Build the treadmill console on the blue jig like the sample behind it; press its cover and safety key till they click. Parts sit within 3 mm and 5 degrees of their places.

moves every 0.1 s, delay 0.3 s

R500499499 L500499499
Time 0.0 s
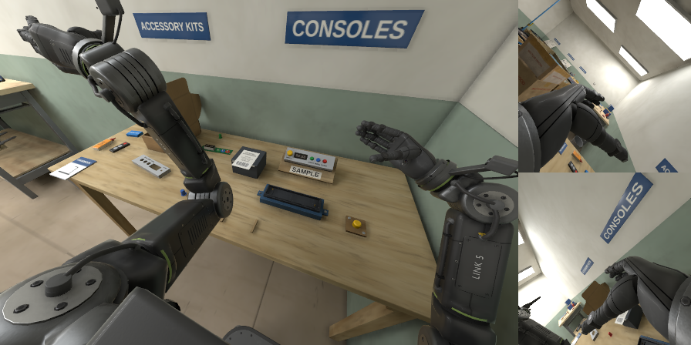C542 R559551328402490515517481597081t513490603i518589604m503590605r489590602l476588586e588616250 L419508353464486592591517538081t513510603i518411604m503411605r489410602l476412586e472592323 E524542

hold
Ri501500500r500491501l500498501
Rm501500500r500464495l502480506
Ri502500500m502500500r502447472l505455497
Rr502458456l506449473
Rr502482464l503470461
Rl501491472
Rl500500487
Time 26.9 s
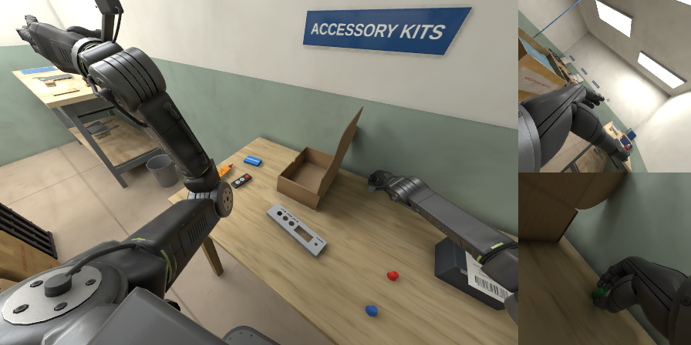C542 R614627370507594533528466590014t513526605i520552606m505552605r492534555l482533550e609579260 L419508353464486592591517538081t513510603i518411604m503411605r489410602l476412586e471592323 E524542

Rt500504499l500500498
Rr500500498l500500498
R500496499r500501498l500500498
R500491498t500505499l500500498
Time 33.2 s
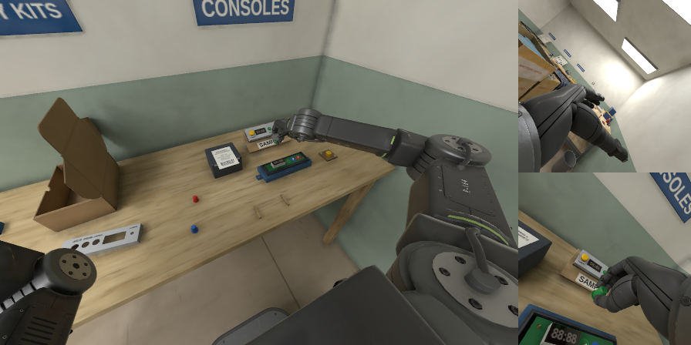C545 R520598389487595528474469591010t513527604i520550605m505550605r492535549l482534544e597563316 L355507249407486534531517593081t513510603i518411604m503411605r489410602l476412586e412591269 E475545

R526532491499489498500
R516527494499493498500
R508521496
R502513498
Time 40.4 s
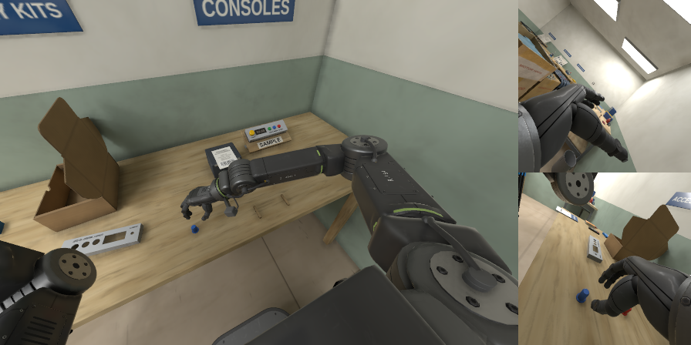C545 R456617318472595487404473507030t513519605i520561605m505561606r491534555l482533550e565572331 L355507249407486534531517593081t513510603i518411604m503411605r489410602l476412586e412591269 E475545

hold
hold
hold
hold
R502500499
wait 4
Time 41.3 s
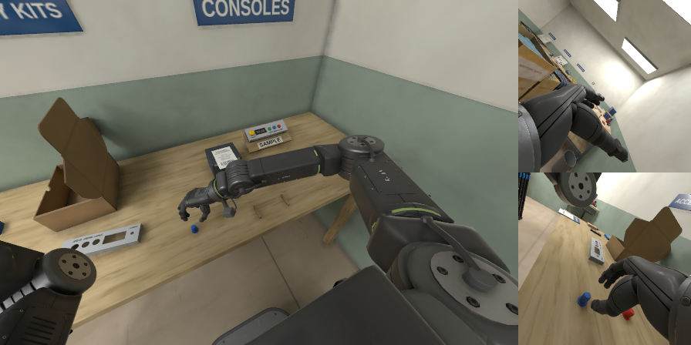C545 R456617317472595487404472506030t513519605i520561605m505561606r491534555l482533550e564572331 L355507249407486534531517593081t513510603i518411604m503411605r489410602l476412586e412591269 E475545

R499503497
R498508494
R496515491
R496520490499500500500t500504500i500497500m500497500
R496520491t500506500i500492500m500494500
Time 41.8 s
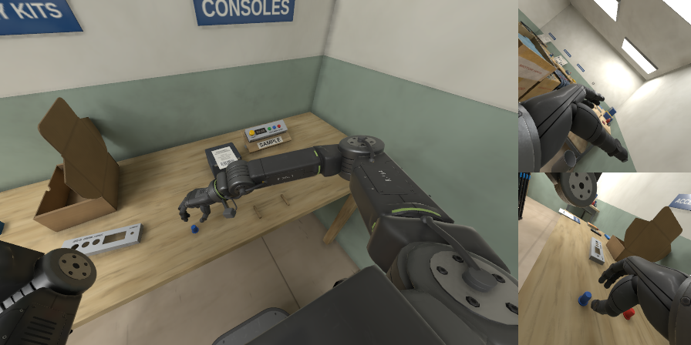C545 R455618317472595486404472506030t513519605i520561605m505561606r491534555l482533550e564572331 L355507249407486534531517593081t513510603i518411604m503411605r489410602l476412586e412591269 E475545

R498518493t500506500i500490500
R499512496t500505500i500495500m500494500
R500507498t500505500i499496500m500494500
Rt500503499i499498499m500498499
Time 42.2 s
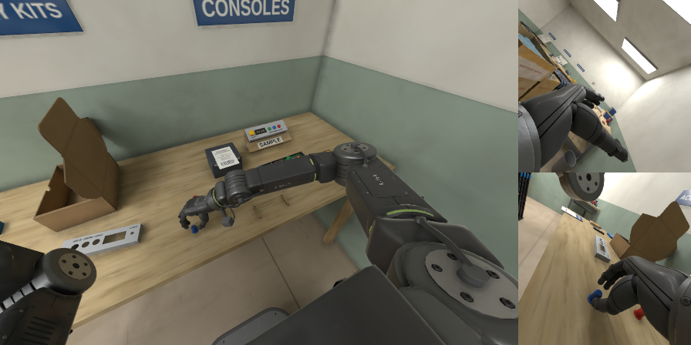C545 R454624314472595486404473506021t513523605i520556605m505557606r491534555l482533550e562577330 L355507249407486534531517593081t513510603i518411604m503411605r489410602l476412586e412591269 E475545

Rt500507498i499495499m500496498r500500498l500500498
hold
Rt500505499m500497499r500500498
Rt500503499i500499499r500500498l500500498
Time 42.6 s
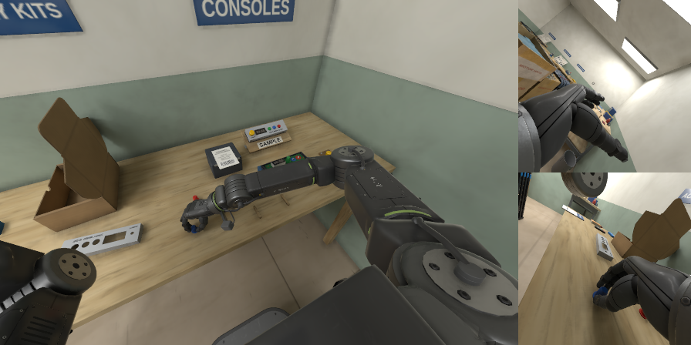C545 R454626314472595486404472506012t513527604i520550605m505552605r491534555l482533550e561579330 L355507249407486534531517593081t513510603i518411604m503411605r489410602l476412586e412591269 E475545

Rr500500498
Ri500499500m500498499r500500498l500500498
Rr500501498
R501497500
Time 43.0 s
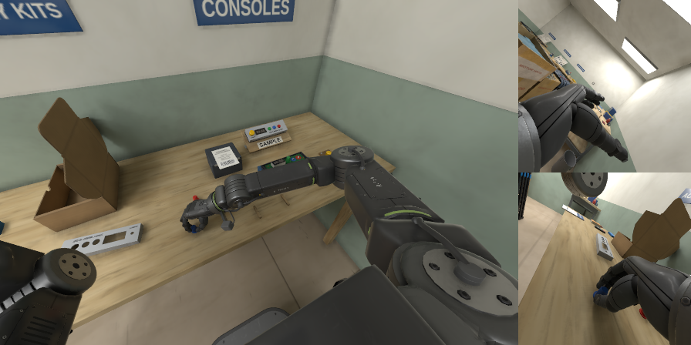C545 R454626314472595486404472506010t513528604i520549605m505552605r491534552l482533547e561579330 L355507249407486534531517593081t513510603i518411604m503411605r489410602l476412586e412591269 E475545

R502492500
R506485503500502500500
R512477509500505500500
R523475518500508500500
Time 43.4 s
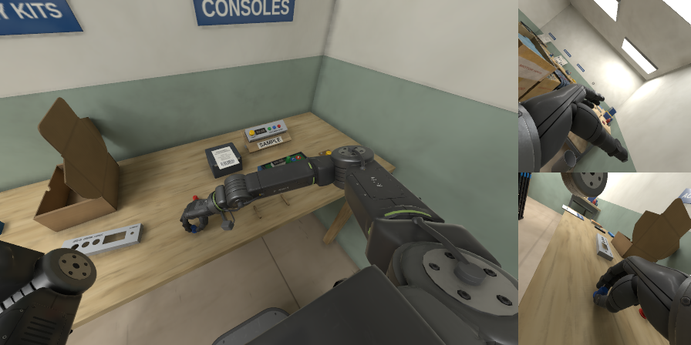C545 R454626314472595486404473506010t513528604i520549605m505552605r491535550l482533546e561579330 L355507249407486534531517593081t513510603i518411604m503411605r489410602l476412586e412591269 E475545

R534476527500512499500
R543481535500515499500
R549485540500517499500
R552489543500518500500t500505499i500497499m500497499l501501500
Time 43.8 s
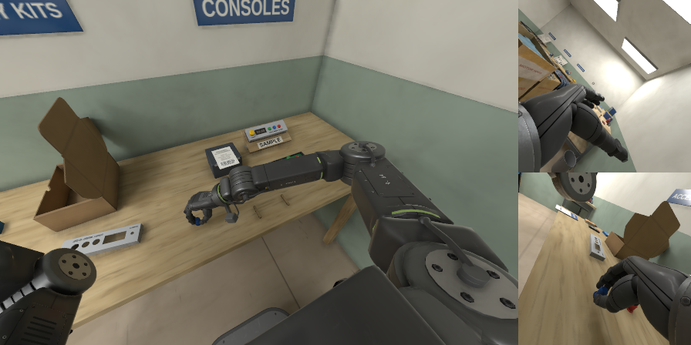C545 R460618319471595488405473514010t513528604i520549605m505552605r491535550l482533546e569574329 L355507249407486534531517593081t513510603i518411604m503411605r489410602l476412586e412591269 E475545

R552491544500518500500t500506498r500500499l501501499
R552492545500518500500i499497499l500501499
R552492545500518499500r500501498
R552492545500519499500m500496499l500500499
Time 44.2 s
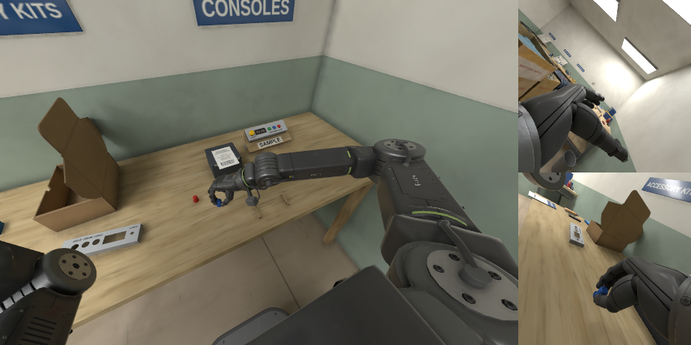C545 R474614332470595493408473530010t513528604i520549605m505552605r491535550l482534545e581571325 L355506249407486534531517593081t513510603i518411604m503411605r489410602l476412586e412591269 E475545

R551492546500519499500t500505499i500498499m500497499
R551492546500519499500t500504499
R551492546500518499500i500499500r500499501l500500501
R551492546500518500500t500505499
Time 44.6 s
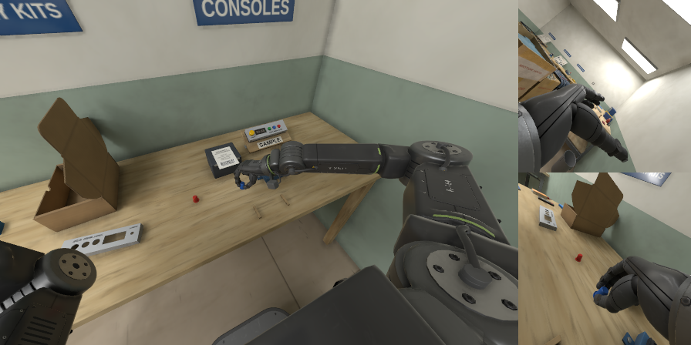C545 R491612347469595499417474549010t513528604i519548605m506552605r492536548l482534544e595567318 L355506249407486534531517593081t513510603i518411604m503411605r489410602l476412586e412591269 E475545

R551491546500518500500
R552491545500519500500
R552490544500519499500
R552492542500519499500i499498499
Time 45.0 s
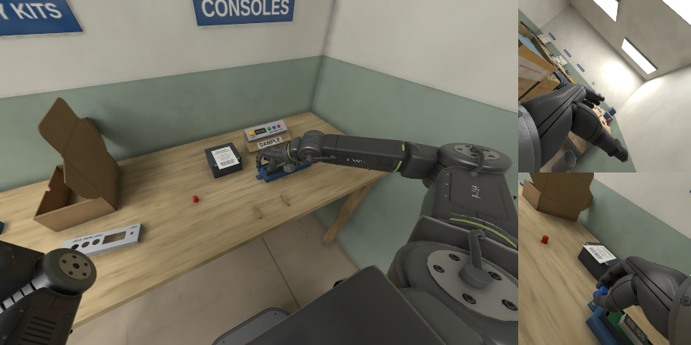C545 R508610363470595505429474565010t513528604i520549605m506552605r492535549l482534545e603564311 L355506249407486534531517593081t513510603i518411604m503411605r489410602l476412586e412591269 E475545

R551496539500518499500t500506498i499497499
R546503534500516500500t500507498m500496499r500501499l501500499
R537511527500513500500e503497498
R525516518500509500500
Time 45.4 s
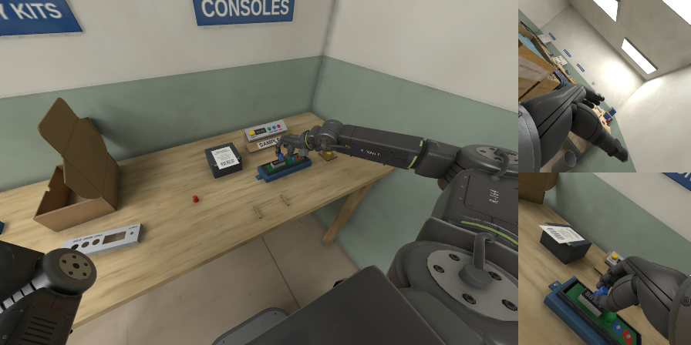C545 R526607378472595510444475579010t513528604i519548605m506552605r492535549l482534545e607562307 L355506249407486534531517593081t513510603i518411604m503411605r489410602l476412586e412591269 E475545

R514517509
R506514503t500505499m499497499
R502509500501501499500t500504499i500498499l500500501
Rr500500501
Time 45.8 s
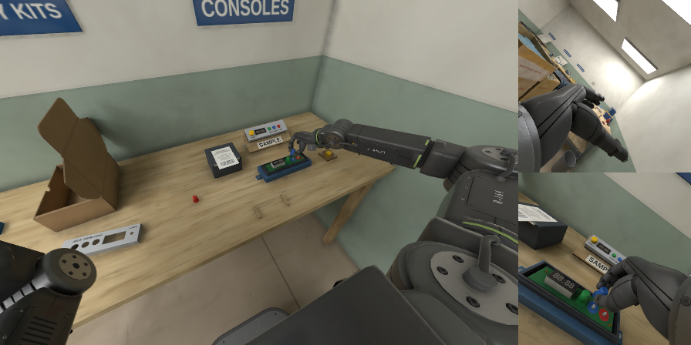C545 R538611387473595514456475586009t513528604i519548605m506552605r492536549l482534544e608561305 L355506249407486534531517593081t513510603i518411604m503411605r489410602l476412586e412591269 E475545

hold
Rr500499501
hold
hold
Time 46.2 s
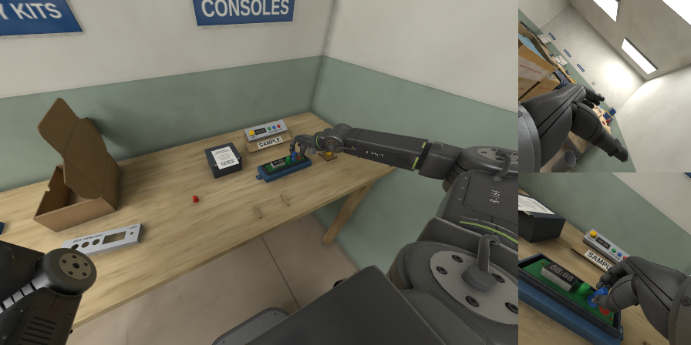C545 R539614388474595515457475587010t513528604i520548605m505552605r492536549l482534545e608562305 L355506249407486534531517593081t513510603i518411604m503411605r489410602l476412586e412591269 E475545

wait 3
R499498499
R498498499
hold
R499499498
hold
hold
R500499499
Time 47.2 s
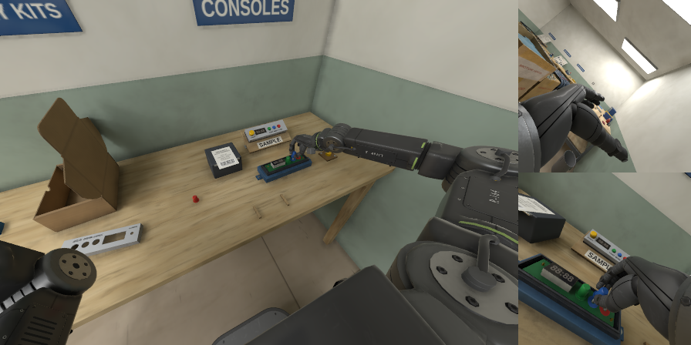C545 R538614388474596515457475587009t513528604i520548605m505552605r492535550l482534545e608562306 L355506249407486534531517593081t513510603i518411604m503411605r489410602l476412586e412591269 E475545

R500499499500500499500
R499500499499500498500
R499501498499500496500
R499503498499500495500
R499504498499500495500
R499505498
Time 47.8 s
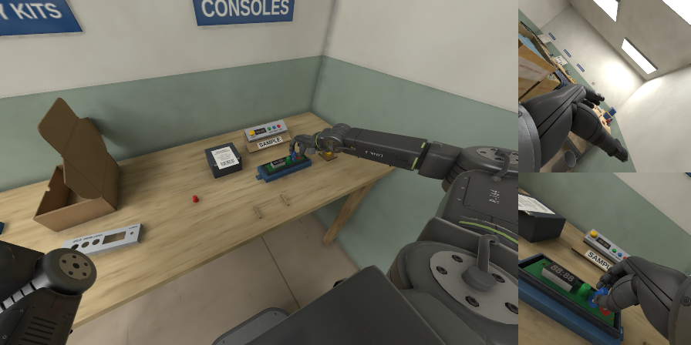C545 R538614387475596514456476587009t513528604i520548605m505552605r492535550l482534545e608562306 L355506249407486534531517593081t513510603i518411604m503411605r489410602l476412586e412591269 E475545

R499505498
R499506498
R499505499
R500504499
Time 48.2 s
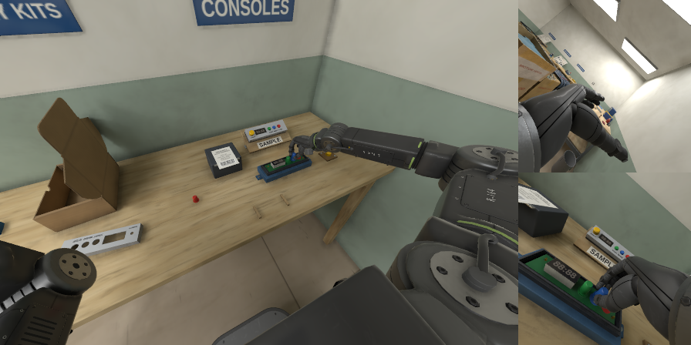C545 R538615387480597513455479587009t513528604i520548605m505552605r492535550l482534545e607562307 L355506249407486534531517593081t513510603i518411604m503411605r489410602l476412586e412591269 E475545

R500502499
hold
hold
hold
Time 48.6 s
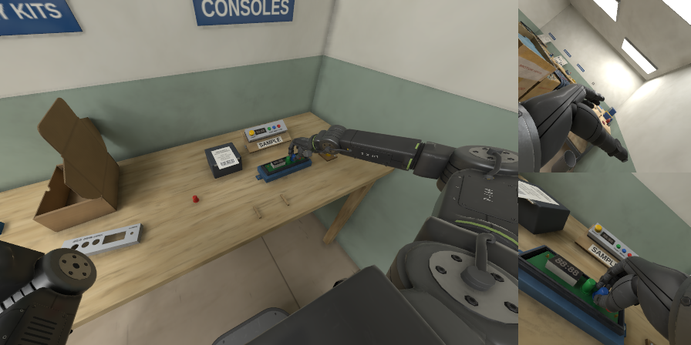C545 R538617387480597513455479587009t513528604i520548605m505552605r492535550l482534545e606563307 L355506249407486534531517593081t513510603i518411604m503411605r489410602l476412586e412591269 E475545

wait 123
Rt501505499
hold
hold
hold
hold
hold
hold
hold
hold
hold
hold
hold
hold
hold
hold
hold
hold
hold
Rt500504499i500499500m500498499
Rt500501500m500499500
Rt500499500i500501500m500501500
Rt500499500m500501500
Rt500498500i500502500m500502500
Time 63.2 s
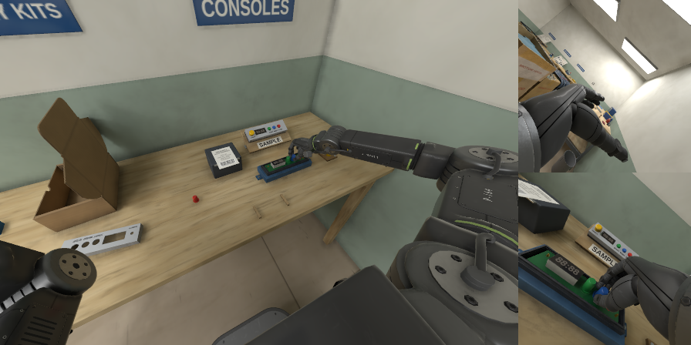C545 R538618387480597513455479587010t513528604i520548605m505552605r492535550l482534545e606563307 L355506249407486534531517593081t513510603i518411604m503411605r489410602l476412586e412591269 E475545

Rt500497500i500503500m500503500
Rt500497500i500503500m500503500
Ri500504500m500501500r500500502l500499502
Rr500498503
Ri500503501l500499503
Rr500499502l501499502
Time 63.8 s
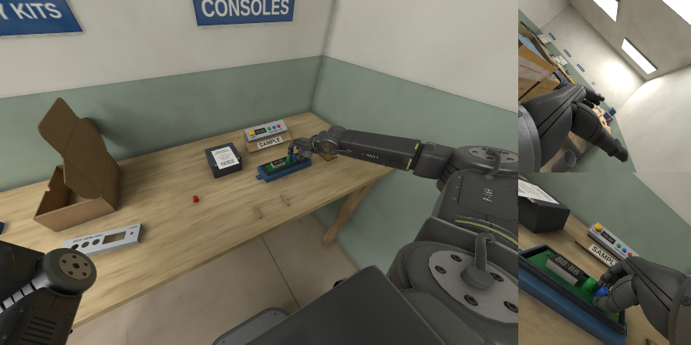C545 R538618387480597513455479587017t513524605i520552605m505555605r492535550l482534545e606563307 L355506249407486534531517593081t513510603i518411604m503411605r489410602l476412586e412591269 E475545

Ri500501500r500500502l501499502
R499497499
R498491498l500500501
R496484497501499500500r500501501
R488477492501497500500
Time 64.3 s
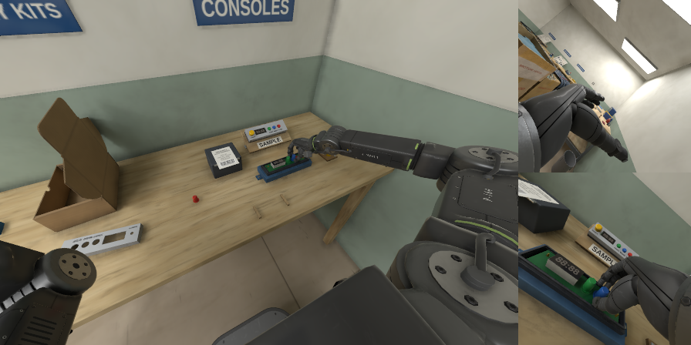C545 R538618387480597513455479587019t513523605i520555606m505555605r492533554l482532548e606563307 L355506249407486534531517593081t513510603i518411604m503411605r489410602l476412586e412591269 E475545

R478474487501495500500t500498500i500502500m500502500
R464476479502492500500t500495500i500505500m500505500l500500501
R452482472502490500500
R445486466502488500500
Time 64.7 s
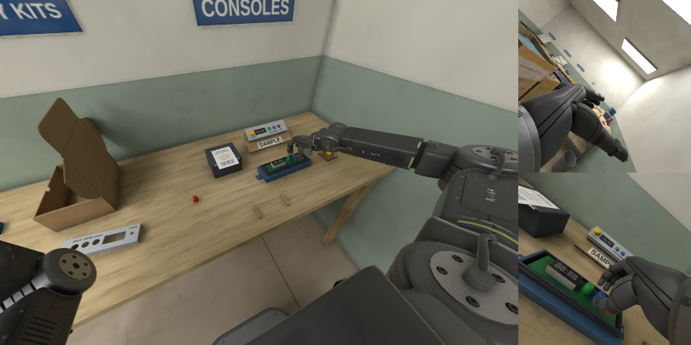C545 R537614386480597513454479586019t513523605i520555605m505555605r492534555l482532549e607562307 L355506249407486534531517593081t513510603i518411604m503411605r489410602l476412586e412591269 E475545

R442488463502487500500
R441487461503487501500
R442487461503487501500
R442487461503487501500e476501521
